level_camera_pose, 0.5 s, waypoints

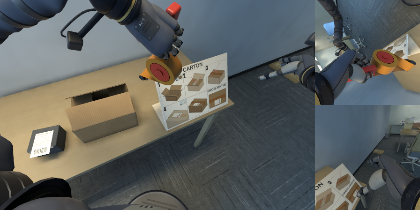R 404 323 403, -28 73 63, 82 -17 55, 96, tips 15 -13 123, 21 105 125, 4 106 126, -13 107 122, -28 105 102. L 13 206 354, 26 58 78, -73 -41 55, 16, tips 16 -30 124, 23 -61 126, 5 -60 126, -12 -58 122, -27 -56 109. Base. Head 12 53. Camera 694, 0 80 61, 100 0 0
R601581351472573563582483555096t500500500i500500500m500500500r500500500l500500500 L503552338526558578427459555016t500500500i500500500m500500500r500500500l500500500 B500500500 E500500

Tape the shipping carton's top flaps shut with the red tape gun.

Ri500501499 L503551338526557578427459554001t502462483i497527487m500509496r500504498l500501500 B533505682
